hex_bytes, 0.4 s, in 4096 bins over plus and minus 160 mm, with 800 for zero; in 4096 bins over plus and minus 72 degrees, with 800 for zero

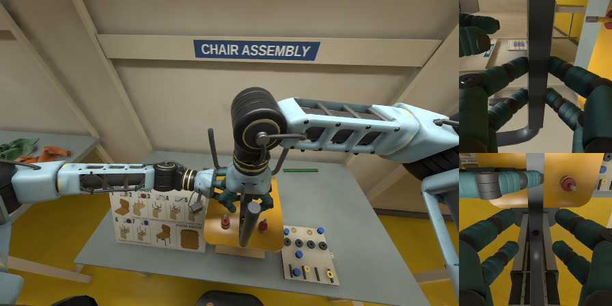R 36 332 178, 0 100 0, 100 0 -10, 36, tips 19 -26 132, 19 26 131, -19 26 131, -19 -26 131. L 36 379 245, 99 14 -9, -14 99 -1, 11, tips 19 15 131, 19 -12 129, -19 -13 129, -19 15 131. Base. Camera 1504, 0 70 72, 100 0 0

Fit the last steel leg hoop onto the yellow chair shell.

817802987800800800ACA800800800800800800800800800800800800800800800800800800FFF8008008008008008008008008008007FF7F3800800800
